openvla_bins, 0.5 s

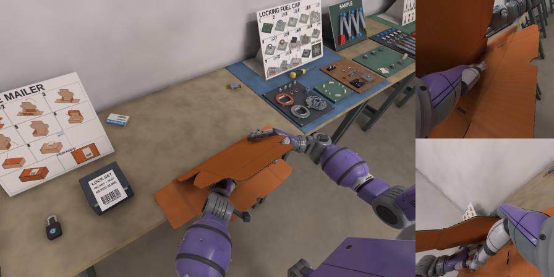R 193 33 784, -80 47 -36, -59 -72 37, 96, tips 15 -12 123, 21 104 125, 4 107 125, -13 107 121. L 55 186 801, -1 46 89, -17 88 -45, 30, tips 55 -104 74, 27 -143 98, 4 -154 101, -18 -144 98. Base. Camera 1520, 3 -64 -77

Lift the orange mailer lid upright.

94 71 133 61 157 105 255 128 128 128 128 128 128 128 128 128 128 129 129 128 128 128 128 128 128 40 128 128 128 128 127 127 128 128 128 128 127 127 128 128 128
